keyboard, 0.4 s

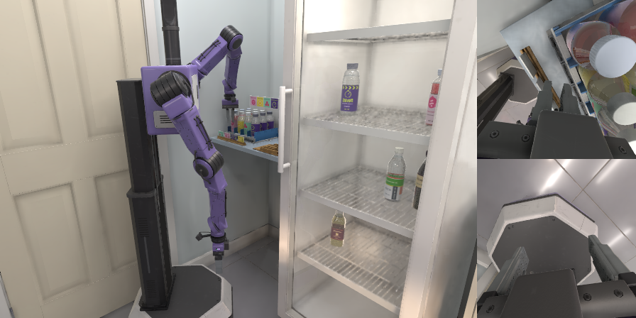R -105 872 1180, 0 100 0, 3 0 -100, 94. L -54 328 1796, 0 100 1, 100 0 7, 16. Base. Camera 1341, -1 30 95, 100 2 0

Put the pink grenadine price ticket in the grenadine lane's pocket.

L> a15 f32 s37 q27
